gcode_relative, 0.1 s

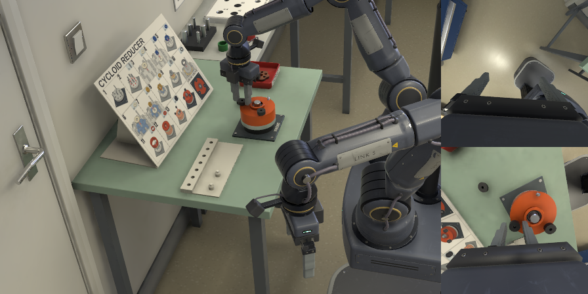R 517 -193 98, 0 0 -100, -94 35 0, 33. L 202 461 200, 0 0 -100, 47 -88 0, 110. Base. Camera -10 1367 1186, 29 -74 -61, -95 -30 -9

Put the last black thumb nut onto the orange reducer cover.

T1 G91 G1 X0.1 Y0.0 Z9.0 A0.0 B0.1 C0.4 S33.3
